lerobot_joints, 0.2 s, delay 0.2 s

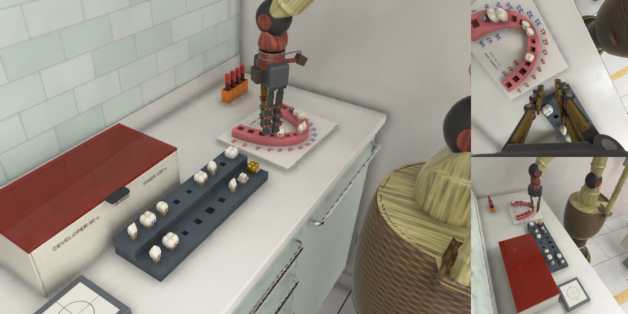R joints 3 1 30 106 -1 42 -61, 501 -28 129, 1 -1 -100, -85 52 -1, 26. Torso joints 260. Camera 30 828 710, 45 -68 -58, -83 -56 0
{"j1.pos": 3.1, "j2.pos": 1.0, "j3.pos": 30.3, "j4.pos": 106.1, "j5.pos": -0.9, "j6.pos": 41.8, "j7.pos": -60.7, "grip.pos": 19, "t1.pos": 260.1}

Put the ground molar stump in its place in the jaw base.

{"j1.pos": -9.9, "j2.pos": 0.7, "j3.pos": 30.5, "j4.pos": 106.4, "j5.pos": 0.0, "j6.pos": 41.6, "j7.pos": -75.6, "grip.pos": 19, "t1.pos": 260.1}
